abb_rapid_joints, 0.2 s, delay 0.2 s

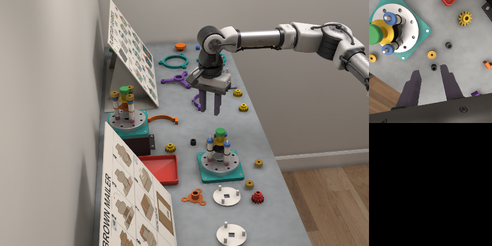R joints 82 100 -85 88 -80 95 -48, 686 -332 943, 1 0 -100, 83 -56 1, 34. Torso joints 580. Base. Camera 900 930 1740, -9 -83 -55, -99 12 -3
MoveAbsJ [81.7,100.4,-85.1,88.5,-79.9,94.8,-48.1], vmax, fine, tool0;
g_MoveTo 33.7;
Set_torso [579.9];
Set_base [0.0,0.0,0.0];

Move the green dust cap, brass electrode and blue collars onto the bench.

MoveAbsJ [81.5,103.3,-84.0,91.6,-76.6,95.6,-28.8], vmax, fine, tool0;
g_MoveTo 37.7;
